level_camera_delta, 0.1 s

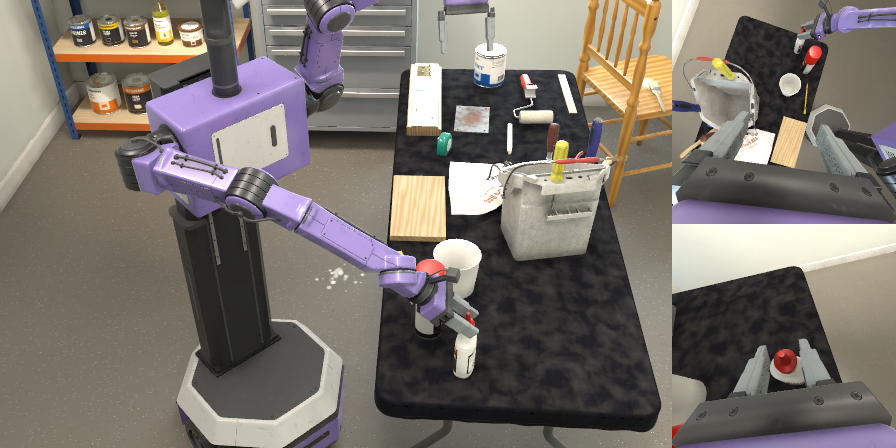R 234 1250 1200, 75 65 -9, -12 0 -99, 42. L 263 843 1674, 3 90 -43, -100 1 -3, 94. Camera 2139, -3 63 78, 100 4 0

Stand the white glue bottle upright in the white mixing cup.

R499500500500500500495
